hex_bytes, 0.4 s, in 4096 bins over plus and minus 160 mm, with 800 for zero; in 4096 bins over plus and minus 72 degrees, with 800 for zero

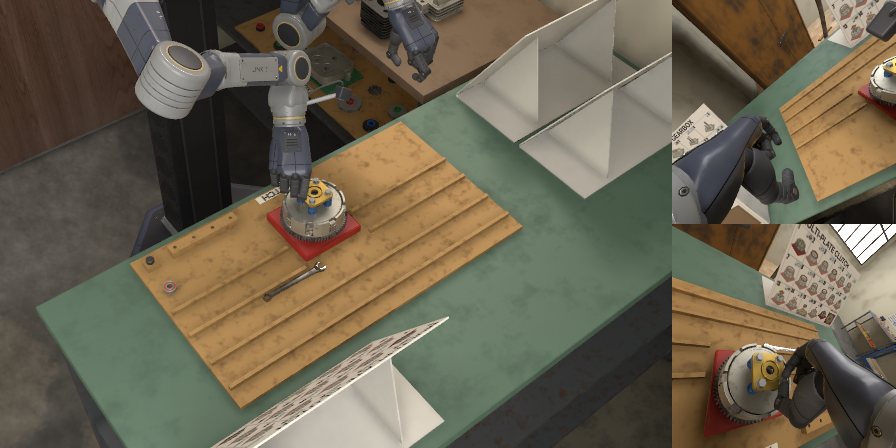R -28 1200 1093, 0 100 -4, 10 -4 -99, 0, tips 16 35 106, 19 56 108, 6 43 69, -10 41 62, -22 40 56. L 179 1101 1333, 0 100 0, -62 0 79, 24, tips 16 -20 106, 16 -74 108, 6 -44 74, -10 -40 66, -22 -39 59. Base. Camera 1303, 3 76 65, 100 -3 0

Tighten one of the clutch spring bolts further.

7F67FA8037FC7FF81AFFF7F78277F27FD7E77F280180D7EE8028007F3800800800800800800800800800BED800800800800800800800800800800800800800800800800800800
